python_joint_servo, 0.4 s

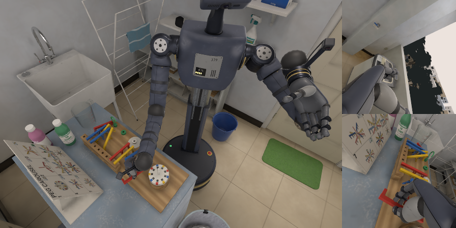R joints 31 -1 -5 71 -24 -114 129, 551 -269 102, 22 5 -97, -61 -77 -18, 6, tips 15 36 124, 23 57 125, 6 57 125, -10 42 57, -22 42 52. L joints 57 41 -12 139 28 -103 145, 515 247 657, 85 -52 4, -50 -80 34, 96, tips 15 12 123, 21 -106 124, 4 -106 125, -13 -107 122, -28 -104 102. Torso joints 918. Base. Camera 877 -25 1003, -64 -12 -76, -21 98 2
right.servo_j([0.533, -0.017, -0.093, 1.247, -0.426, -1.992, 2.244])
right.gripper.move(0.006)
right.move_thumb(0.015, 0.036, 0.124)
right.move_index(0.023, 0.057, 0.125)
right.move_middle(0.006, 0.057, 0.125)
right.move_ring(-0.010, 0.042, 0.057)
right.move_little(-0.022, 0.042, 0.052)
left.servo_j([0.994, 0.723, -0.214, 2.422, 0.494, -1.793, 2.529])
left.gripper.move(0.096)
left.move_thumb(0.015, 0.012, 0.123)
left.move_index(0.021, -0.106, 0.124)
left.move_middle(0.004, -0.106, 0.125)
left.move_ring(-0.013, -0.107, 0.122)
left.move_little(-0.028, -0.104, 0.102)
torso.move(0.918)
base.move(0.000, 0.000, 0.000)

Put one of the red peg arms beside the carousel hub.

right.servo_j([0.423, -0.100, 0.069, 1.575, -0.367, -2.011, 2.209])
right.gripper.move(0.000)
right.move_thumb(0.018, 0.057, 0.116)
right.move_index(0.021, 0.045, 0.121)
right.move_middle(0.005, 0.046, 0.120)
right.move_ring(-0.010, 0.042, 0.056)
right.move_little(-0.022, 0.041, 0.051)
left.servo_j([0.996, 0.723, -0.214, 2.422, 0.494, -1.795, 2.529])
